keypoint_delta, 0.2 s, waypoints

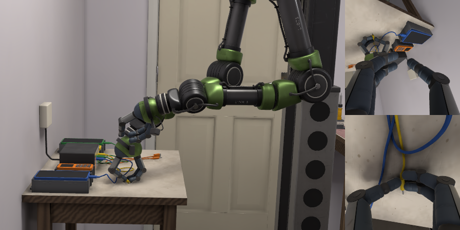R -132 527 1690, -1 100 -1, 92 1 39, 2, tips 0 -10 129, 12 8 131, -12 9 130. L -122 335 1542, -58 70 42, -80 -37 -48, 17, tips 0 17 146, 12 -16 147, -12 -17 147. Base. Camera 1347, 1 17 98, 100 -3 0

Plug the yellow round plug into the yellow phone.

R499492500504499501496499497t500503499i500497499m500497499 L500500500504501502497498498t500500500i500500500m500500500 B500500500
